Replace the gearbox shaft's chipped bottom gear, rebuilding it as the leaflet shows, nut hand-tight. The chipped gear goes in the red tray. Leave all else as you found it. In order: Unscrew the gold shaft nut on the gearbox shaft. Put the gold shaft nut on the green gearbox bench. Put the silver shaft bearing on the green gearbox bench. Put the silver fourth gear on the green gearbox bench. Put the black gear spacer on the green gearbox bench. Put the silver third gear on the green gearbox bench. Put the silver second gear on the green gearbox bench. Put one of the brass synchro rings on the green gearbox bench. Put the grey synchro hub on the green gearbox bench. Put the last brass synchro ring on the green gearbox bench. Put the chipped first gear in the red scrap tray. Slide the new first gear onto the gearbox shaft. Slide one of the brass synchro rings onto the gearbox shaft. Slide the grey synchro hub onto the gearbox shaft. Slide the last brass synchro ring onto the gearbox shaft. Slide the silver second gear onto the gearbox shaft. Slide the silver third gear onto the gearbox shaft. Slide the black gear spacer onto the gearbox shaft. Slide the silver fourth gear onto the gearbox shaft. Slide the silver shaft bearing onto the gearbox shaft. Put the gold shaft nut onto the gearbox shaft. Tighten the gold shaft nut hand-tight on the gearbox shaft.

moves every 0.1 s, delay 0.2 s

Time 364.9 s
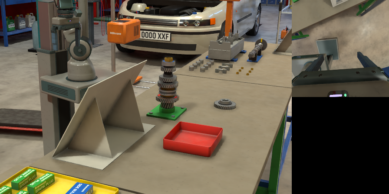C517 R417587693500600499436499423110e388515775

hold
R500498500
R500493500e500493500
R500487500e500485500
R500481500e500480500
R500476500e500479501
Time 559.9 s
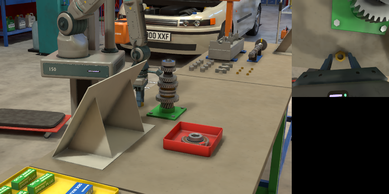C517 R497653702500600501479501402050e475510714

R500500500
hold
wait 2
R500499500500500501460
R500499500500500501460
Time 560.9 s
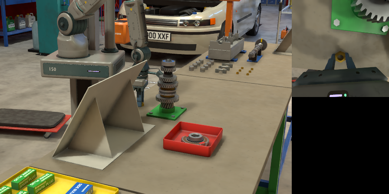C517 R497653702500600501479501402031e475510714

R500477500
R501465499500498500500
R503458497500494500500
R507458495500488500500
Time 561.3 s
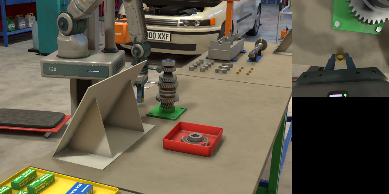C517 R497644702500600500480500402031e470503717

R510461492500484500500
R511465491500483500500
R511468491500482500500
R511470492500482500500
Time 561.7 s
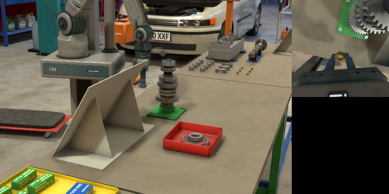C517 R500626699500600500501500400031e459493720

R511470492501482500500
R511469491501482500500
R511469491500483499500
R511469491500483499500
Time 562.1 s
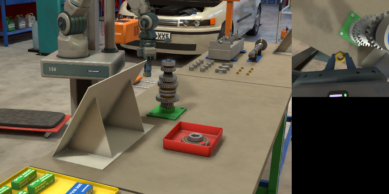C517 R505613695499600501528501404031e452489721

R511469491500482500500
R511469491500482500500
R511471491500482500500
R512473490500482499500
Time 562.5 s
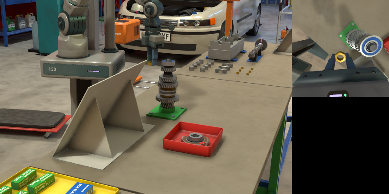C517 R510599691500600500553500415031e447487721

R515477488500482499500
R518484485500482500500
R521493483500483500500
R523500481500485499500
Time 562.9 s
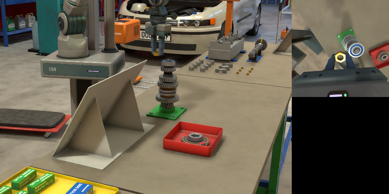C517 R516589686500600500574500433031e447488719

R520503484500487499500
R515503488499490500500
R509501493499495500500
hold
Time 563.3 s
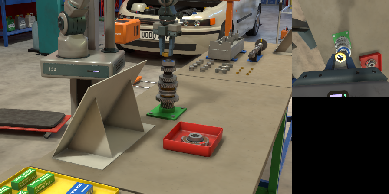C517 R524590680500600500585500447031e451493713

hold
hold
R500500500
R500501500
